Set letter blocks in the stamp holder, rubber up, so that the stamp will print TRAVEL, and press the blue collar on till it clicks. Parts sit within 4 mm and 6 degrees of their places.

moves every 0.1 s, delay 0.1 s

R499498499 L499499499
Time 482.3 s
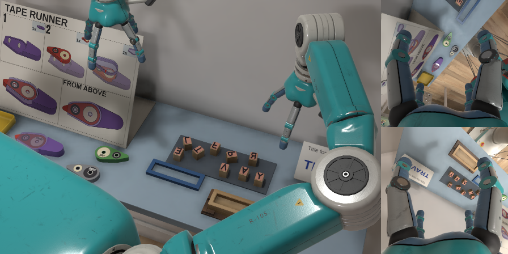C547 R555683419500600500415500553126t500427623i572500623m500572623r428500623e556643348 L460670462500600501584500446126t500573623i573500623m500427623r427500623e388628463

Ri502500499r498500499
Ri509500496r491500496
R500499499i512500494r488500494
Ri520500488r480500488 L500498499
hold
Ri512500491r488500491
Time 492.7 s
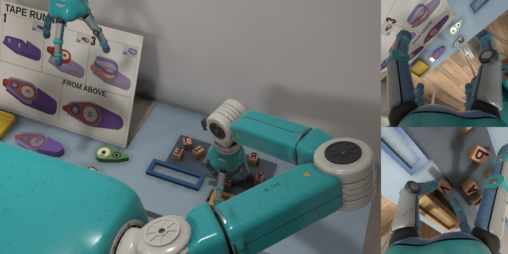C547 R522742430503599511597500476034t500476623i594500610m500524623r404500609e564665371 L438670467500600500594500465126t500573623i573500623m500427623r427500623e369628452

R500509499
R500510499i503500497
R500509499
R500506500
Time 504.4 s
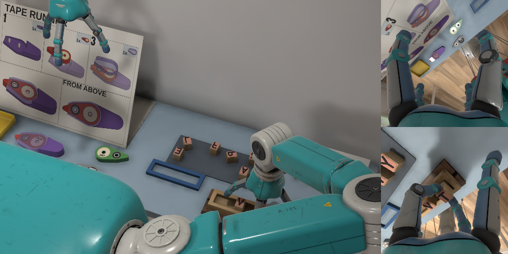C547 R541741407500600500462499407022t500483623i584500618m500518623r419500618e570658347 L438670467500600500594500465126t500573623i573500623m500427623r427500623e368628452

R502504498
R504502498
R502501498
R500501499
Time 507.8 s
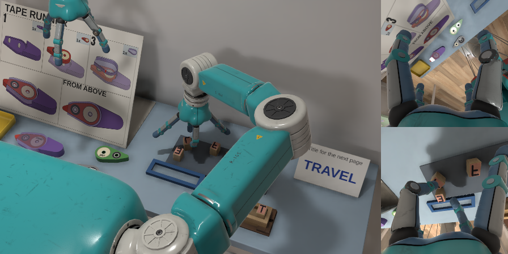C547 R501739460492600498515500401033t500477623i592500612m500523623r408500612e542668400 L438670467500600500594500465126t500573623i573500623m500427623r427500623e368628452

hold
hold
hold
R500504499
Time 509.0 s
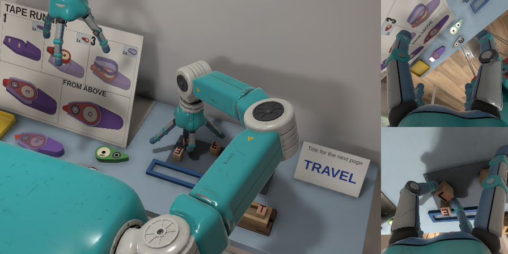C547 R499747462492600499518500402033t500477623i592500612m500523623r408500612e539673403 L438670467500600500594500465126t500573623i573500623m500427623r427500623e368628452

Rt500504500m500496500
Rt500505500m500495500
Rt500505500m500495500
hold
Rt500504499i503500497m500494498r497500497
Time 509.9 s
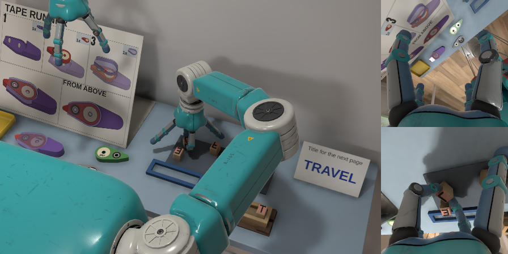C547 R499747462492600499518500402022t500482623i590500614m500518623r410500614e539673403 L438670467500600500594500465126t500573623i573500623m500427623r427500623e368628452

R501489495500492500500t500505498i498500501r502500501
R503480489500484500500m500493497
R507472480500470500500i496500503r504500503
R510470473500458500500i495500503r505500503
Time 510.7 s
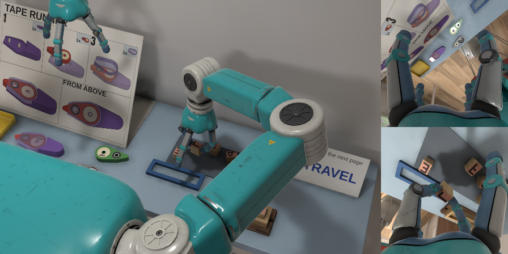C547 R506735445496600493589500454022t500482623i583500618m500518623r417500618e549664394 L438670467500600500594500465126t500573623i573500623m500427623r427500623e368628452

R513498466500447500500
R513499466499447500500
R513499467499448500500
R513499467500448500500e515494475
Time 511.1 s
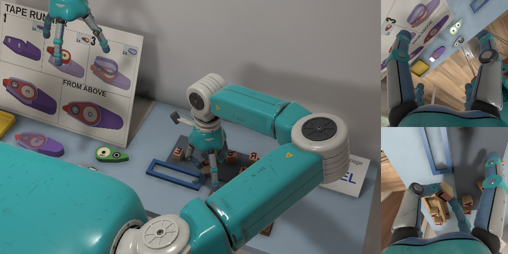C547 R512735431502600492595500531022t500482623i582500619m500518623r419500619e557664384 L438670467500600500594500465126t500573623i573500623m500427623r427500623e369628452

R513499467500449500500e514493474
R511498469500452500500e513495474
R508498477500464500500e509498480
R505499486500477500500e505497487
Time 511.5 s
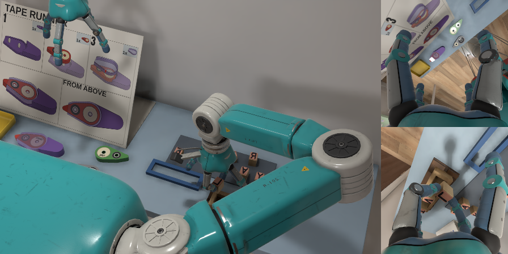C547 R517735417507600497546499589022t500482623i582500619m500518623r419500619e564661371 L438670467500600500594500465126t500573623i573500623m500427623r427500623e368628452

R502499493499489500500e502498494
hold
hold
hold
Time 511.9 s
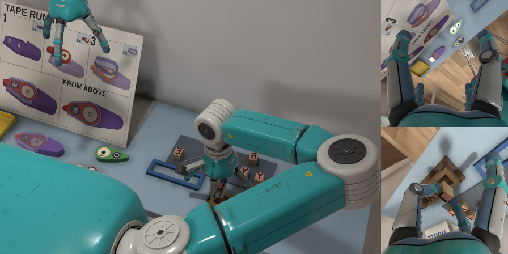C547 R518735416507600497537500593022t500482623i582500619m500518623r419500619e564661369 L438670467500600500594500465126t500573623i573500623m500427623r427500623e369628452

R500502499
R501506499500501500500
R501508499
R500508500
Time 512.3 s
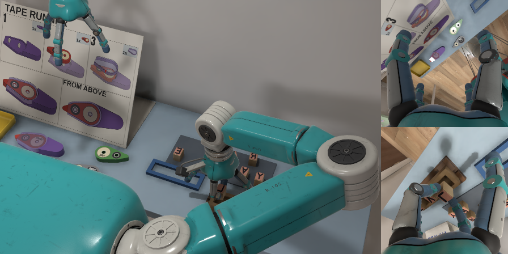C547 R518737415507600497538500592022t500482623i582500619m500518623r419500619e565662370 L438670467500600500594500465126t500573623i573500623m500427623r427500623e369628452

R499508500
R499508499
R500507499
R500506499
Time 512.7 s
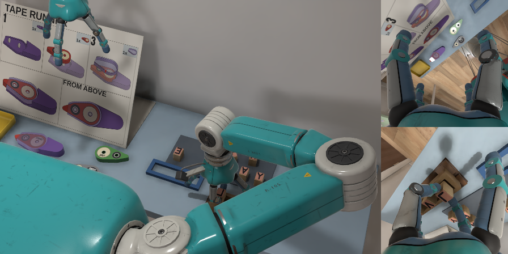C547 R518741416507600497538500592022t500482623i582500619m500518623r419500619e565664371 L438670467500600500594500465126t500573623i573500623m500427623r427500623e369628452

R500505499
R500505499
hold
hold
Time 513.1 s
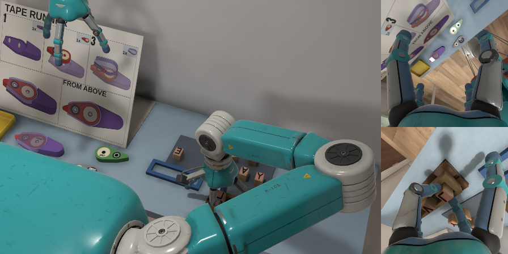C547 R518743415507600497538500592022t500482623i582500619m500518623r419500619e565665371 L438670467500600500594500465126t500573623i573500623m500427623r427500623e369628452

hold
R499499500t500503499m500496499
Rt500501500m500499500
Rt500498500m500502500
Rt500497500m500503500
R500498499t500496500m500504500
R500497499
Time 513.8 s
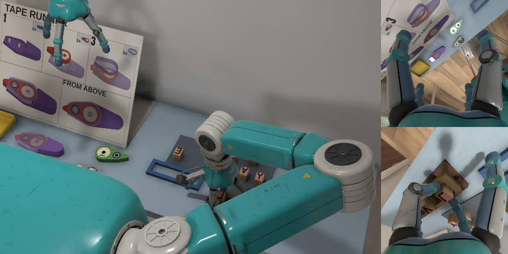C547 R518743416507600497538500592026t500480623i582500619m500519623r419500619e564666371 L438670467500600500594500465126t500573623i573500623m500427623r427500623e369628452

R500496499i503500498m500503500r497500499
R500495499t500499500i508500495r492500495
R500490499t500499500i510500493r491500494
R499486501i510500493m500501500r490500493
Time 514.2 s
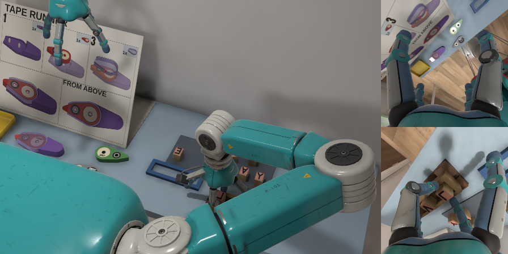C547 R518742416507600497538500592032t500477623i584500617m500523623r417500618e565665371 L438670467500600500594500465126t500573623i573500623m500427623r427500623e369628452

R495487506i507500494
R489490515500500499500i505500496r495500496
R480494528499500498500r496500497
R472498540499500497500
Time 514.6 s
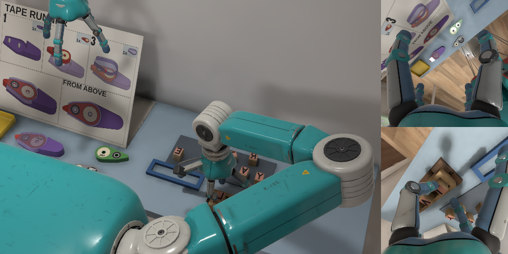C547 R516738419508600497538500592033t500477623i594500610m500524623r407500611e563663374 L438670467500600500594500465126t500573623i573500623m500427623r427500623e369628452

R468499546499500497500
R466499547499499497500
R467498546499499497500e457502543
R469499543500500497500e457502537
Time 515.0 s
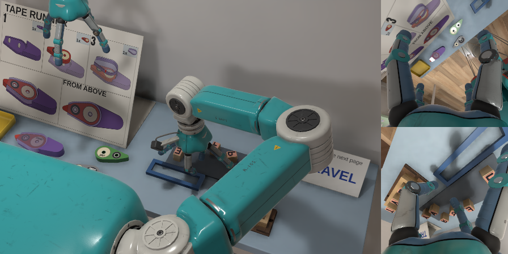C547 R503738438512599494538501593033t500477623i596500609m500524623r404500609e549666394 L438670467500600500594500465126t500573623i573500623m500427623r427500623e369628452

R477503533500500497500e466506526
R486508520
R494505509
hold
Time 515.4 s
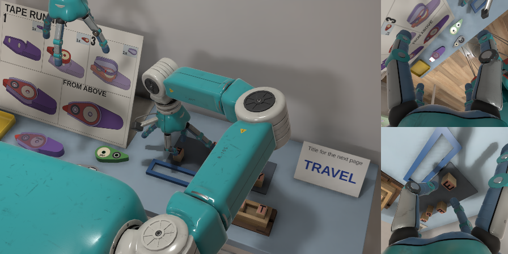C547 R493740453516598493538501593033t500477623i596500609m500524623r404500609e533669407 L438670467500600500594500465126t500573623i573500623m500427623r427500623e368628452

hold
hold
R500504498
R500509498
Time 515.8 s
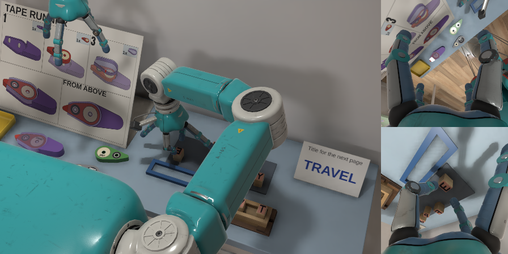C547 R493740453516599493538500593033t500477623i596500609m500524623r404500609e534669406 L438670467500600500594500465126t500573623i573500623m500427623r427500623e368628452

R500511498500499500500
R500511499
R499509499
R500505499
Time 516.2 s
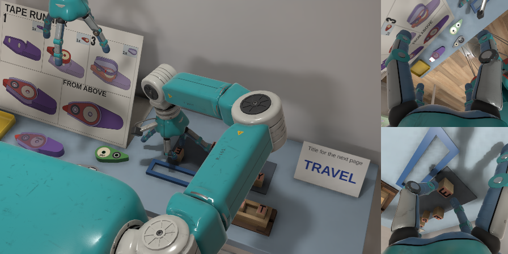C547 R493745453516599493537500593033t500477623i596500609m500524623r404500609e533672407 L438670467500600500594500465126t500573623i573500623m500427623r427500623e369628452

R500502499
hold
hold
hold
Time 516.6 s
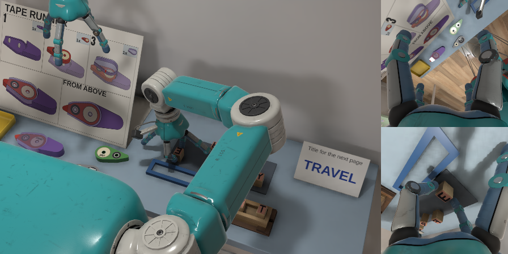C547 R493747453516599493537500593033t500477623i596500609m500524623r404500609e533673407 L438670467500600500594500465126t500573623i573500623m500427623r427500623e368628452

Rt500505500m500495500
hold
Rt500505500m500495500
Rt500501500m500499500
Rt500504498i498500501m500494497r502500501
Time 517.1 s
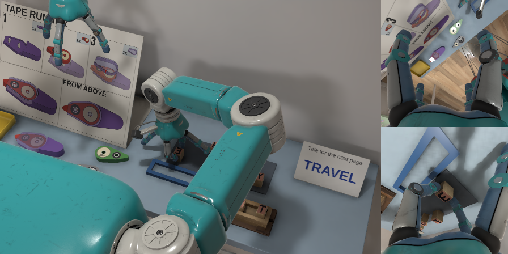C547 R493747453516599493537500593025t500481623i596500609m500520623r404500609e533673407 L438670467500600500594500465126t500573623i573500623m500427623r427500623e368628452

Rt500505498i495500504m500492497r505500504
R500498499t500505498i495500504m500492497r505500504
Ri495500504r505500504
R502492496i495500504r505500504
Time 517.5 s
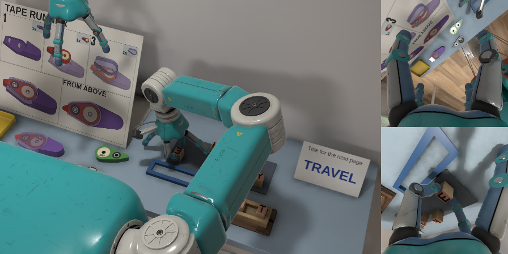C547 R493747453516599493537500593022t500482623i592500612m500518623r408500612e533673407 L438670467500600500594500465126t500573623i573500623m500427623r427500623e368628452

R506484491i494500504m500494498r506500504
R513474482i494500504r506500504
R522465471i494500504r506500504
R528468464
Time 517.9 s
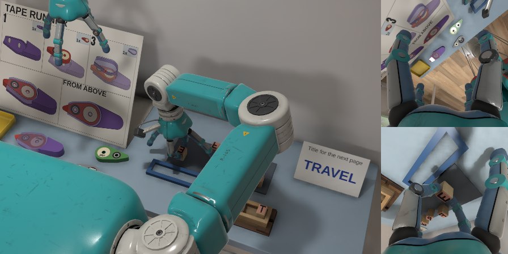C547 R497739447516599494537500593022t500482623i585500617m500518623r415500617e542666401 L438670467500600500594500465126t500573623i573500623m500427623r427500623e368628452

R530482460
R530493460
R531498460
R531499459
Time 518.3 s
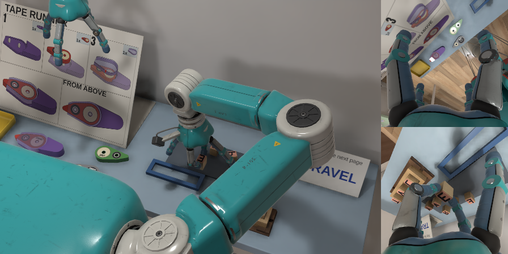C547 R510732430516599494537500593022t500482623i582500619m500518623r418500619e556661385 L438670467500600500594500465126t500573623i573500623m500427623r427500623e369628452

R529498460
R524501468500501500500
R517506478e510497477
R509507487e504498489
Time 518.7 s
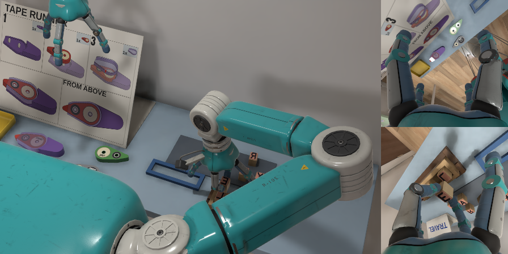C547 R522733415516599494537500593022t500482623i582500619m500518623r418500619e564660370 L438670467500600500594500465126t500573623i573500623m500427623r427500623e369628452

R503503495e502501496
hold
hold
hold
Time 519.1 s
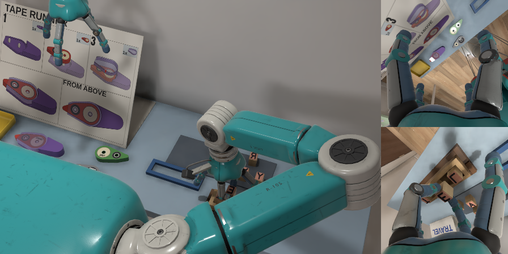C547 R524735413516599494538500593022t500482623i582500619m500518623r418500619e565660368 L438670467500600500594500465126t500573623i573500623m500427623r427500623e369628452

R500501499
R500504499499499499500
R500507499
R499509500500500500500
R499509500
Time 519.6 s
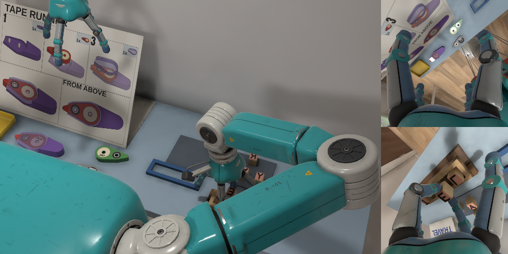C547 R524737413517598493537500593022t500482623i582500619m500518623r418500619e565662370 L438670467500600500594500465126t500573623i573500623m500427623r427500623e368628452

R500507499
R500506499
R500506499
R500505499
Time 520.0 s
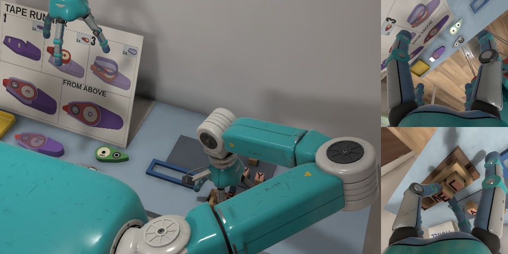C547 R524741413516598493537500593022t500482623i582500619m500518623r418500619e565663370 L438670467500600500594500465126t500573623i573500623m500427623r427500623e368628452

R500504499
R500502499
hold
hold
